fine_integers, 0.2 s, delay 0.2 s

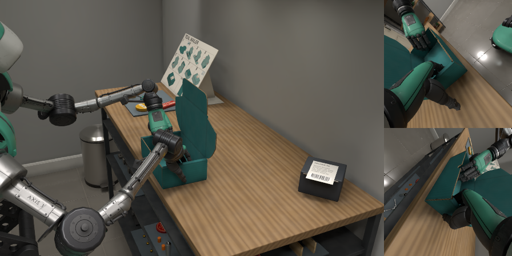R 613 -102 806, 44 -7 -89, 10 99 -4, 4, tips 16 38 122, 21 56 123, 4 57 123, -13 58 121, -28 60 109. L 614 131 801, 11 6 -99, 11 99 8, 94, tips 15 7 124, 21 -101 126, 4 -102 125, -12 -102 122, -28 -101 104. Base. Camera 216 -1054 1452, 37 83 -42, 91 -40 1
61350,-10237,80627,1176,26786,-785,376,1593,3774,12231,2089,5570,12293,410,5730,12320,-1252,5843,12086,-2762,5962,10916,61362,13075,80066,1726,30302,1071,9372,1496,732,12446,2081,-10107,12563,433,-10172,12521,-1236,-10186,12199,-2797,-10102,10402,0,0,0

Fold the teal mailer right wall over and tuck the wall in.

61479,-10240,80020,1952,26558,2502,0,1984,7371,10237,1983,3902,11548,465,4763,11917,-1179,5186,11862,-2714,5726,10868,61354,13212,78734,1790,30392,1637,9584,1496,792,12424,2081,-10114,12461,484,-10775,12621,-1243,-10234,12198,-2802,-10172,10420,1,7,1
